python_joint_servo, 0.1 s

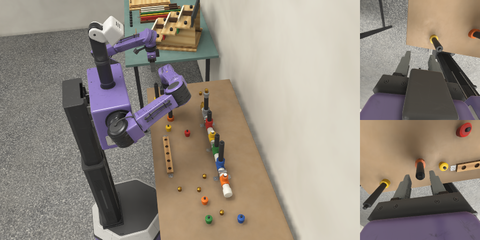R joints 110 -10 71 89 87 82 76, 354 149 927, 0 0 -100, -13 -99 0, 48. L joints 140 111 57 134 -32 -147 79, 320 410 1006, 0 0 -100, -13 -99 0, 48. Torso joints 745. Base. Camera 93 -1251 2146, 16 71 -69, 97 -26 -4
right.servo_j([1.913, -0.176, 1.238, 1.556, 1.527, 1.427, 1.329])
right.gripper.move(0.048)
left.servo_j([2.449, 1.937, 1.003, 2.333, -0.556, -2.567, 1.385])
left.gripper.move(0.048)
torso.move(0.745)
base.move(0.000, 0.000, 0.000)

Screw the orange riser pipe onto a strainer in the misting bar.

right.servo_j([1.869, -0.190, 1.205, 1.550, 1.500, 1.386, 1.356])
left.servo_j([2.449, 1.938, 1.004, 2.334, -0.555, -2.567, 1.386])
